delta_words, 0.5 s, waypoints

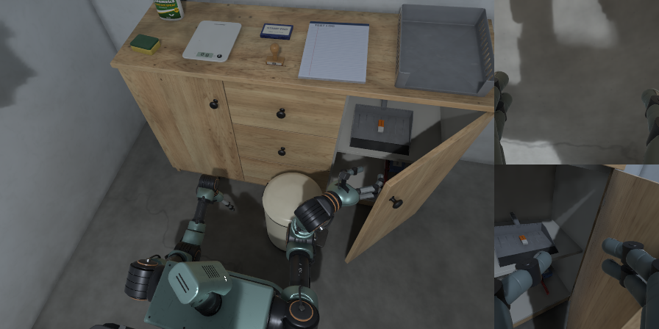R 272 848 484, 79 19 59, 62 -26 -74, 50, tips 0 -34 145, 12 33 147, -12 33 146. L -293 1434 690, 0 100 0, 96 0 -26, 126, tips 0 75 145, 12 -74 147, -12 -74 147. Camera 1568, -9 84 54, 99 10 0

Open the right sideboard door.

R right 30 near 57 cw 13 open 1t500499500i500500500m500500500 L up 1
